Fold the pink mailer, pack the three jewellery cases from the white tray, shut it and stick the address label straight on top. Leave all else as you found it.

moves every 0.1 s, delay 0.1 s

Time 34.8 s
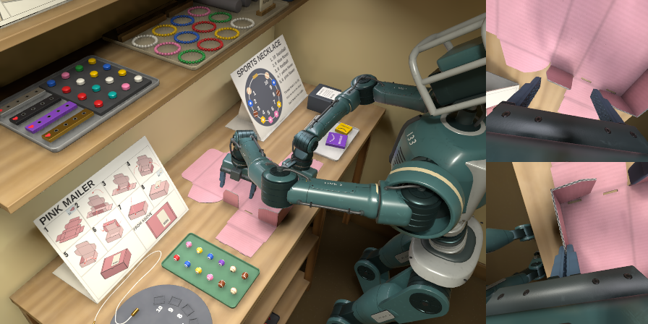C542 R537760497485596479416499555003e599691559 L489756501486599505586514451096e518682429

L502531498503504501500
L510513494501501501500
L512501492500500500500
L511497493499500499497
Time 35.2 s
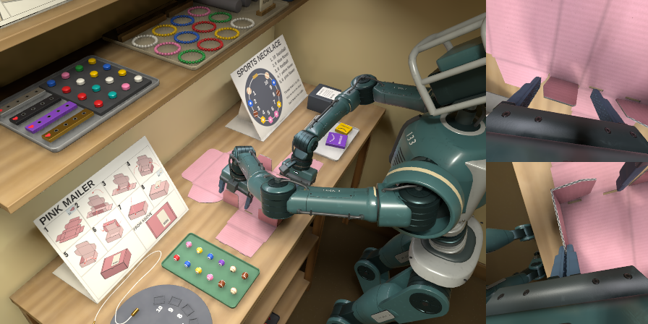C542 R537760497485596479416499555003e599691559 L491765500484598510582518446097e518686426

L512495492498500497500
R500507500 L514492491496500495494
L514489491496500494500
L515490490496500493493
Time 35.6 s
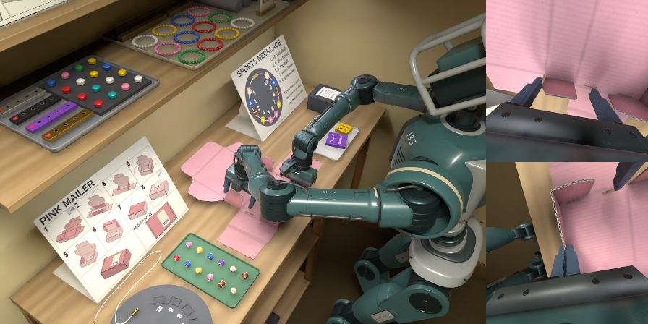C542 R538760496486596478416500554003e599691559 L494761498487599508582516445090e517683423

L516491490495500493500
L517493488495500492494e499492496
L518496488495500492500
L518499487495500493500
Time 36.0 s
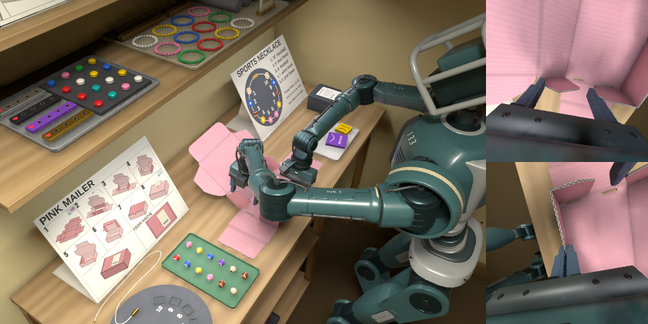C542 R538760496486596478416500554003e599691558 L500756494494600504583507445079e516680421

L519502487
L519506487
L518509487
L517511488
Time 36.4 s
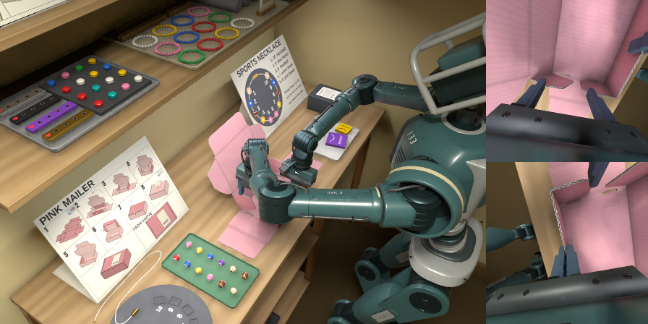C542 R538760496486596478416500554003e599691558 L507755490497600502583504445079e516679416

L514512490
L509512493498499497488
L504512496
L501513497498500498500
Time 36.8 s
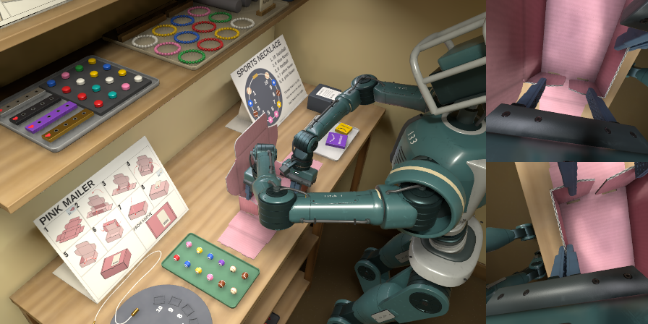C542 R538760496486596478416500554003e599691558 L512757487498600501583502445070e516680414

L499513499
hold
hold
R498501501500500500500 L498502501
